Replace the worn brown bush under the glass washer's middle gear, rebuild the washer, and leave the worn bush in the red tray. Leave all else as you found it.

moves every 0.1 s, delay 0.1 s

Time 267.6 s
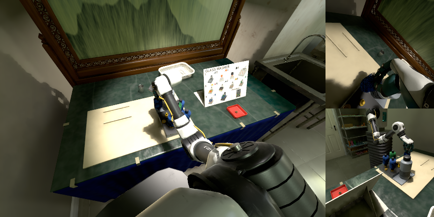C549 R493627386500600501445499584014t515533623i524562625m506561624r490543556l478542551e534618302 E468549

R523501489
R515505492
R509506495
hold
R501500499
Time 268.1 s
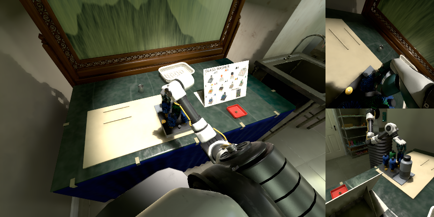C549 R504629381500600500445500584014t515533623i524562625m506561624r490543556l478542551e552617299 E468549

hold
hold
R501500499
R502501498
R502504498
R500505499
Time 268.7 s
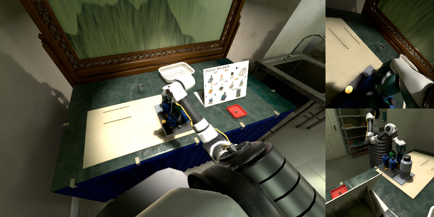C549 R505630381500600500445500584014t515533623i524562625m506561624r490543556l478542551e554617299 E468549

R499506499
R499506499
Rm500493498
hold
R500505499
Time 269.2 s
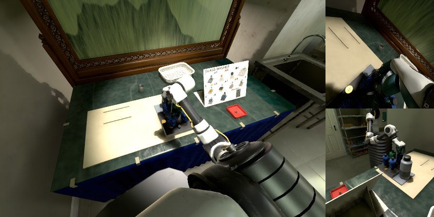C549 R505631381499600501445499584014t515533623i524562625m506561624r490543556l478542551e554617298 E468549

hold
hold
R499501499
R499498498
R499494499
R499492499
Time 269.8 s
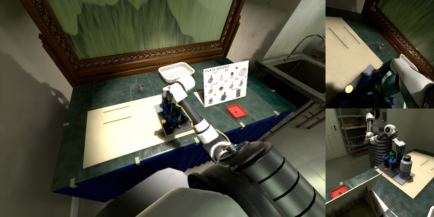C549 R505631381500600500445499584014t515533623i524562625m507561625r490543556l478542551e554617298 E468549

R499492499
hold
hold
hold
R500498501
R500499503
